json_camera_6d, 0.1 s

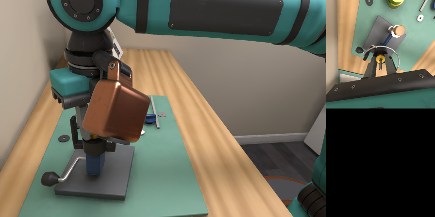R -130 39 409, -11 85 52, 73 -28 63, 24. Base. Camera 408, 11 -85 -52
{"arm": {"position": [-0.130, 0.039, 0.409], "rotation": [-0.679, -0.444, 0.585, 0.726, -0.285, 0.627], "gripper": 0.024}, "base": [0.000, 0.000, 0.000]}

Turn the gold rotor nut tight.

{"arm": {"position": [-0.129, 0.039, 0.410], "rotation": [-0.114, -0.531, 0.840, 0.987, 0.038, 0.158], "gripper": 0.013}, "base": [0.000, 0.000, 0.000]}
